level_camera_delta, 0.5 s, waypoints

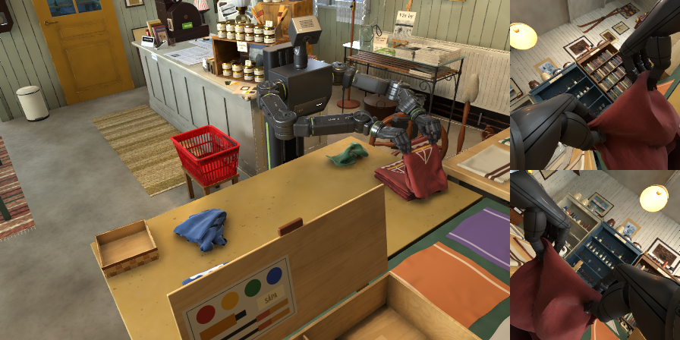R 508 706 1247, 47 75 -46, 53 -66 -53, 3, tips 13 30 104, 18 46 107, 3 45 107, -10 36 101, -23 40 92. L 612 707 1299, 12 75 -65, -14 66 74, 2, tips 13 -31 105, 18 -46 106, 4 -45 107, -11 -37 102, -24 -40 92. Base. Camera 888, -4 52 86, 100 8 0

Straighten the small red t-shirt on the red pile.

R464568571497500497497t506540474i497473486m501485492r501497498l500500500 L466568572497500500498t505458473i497528485m500515491r501503498l500500500 B500500500
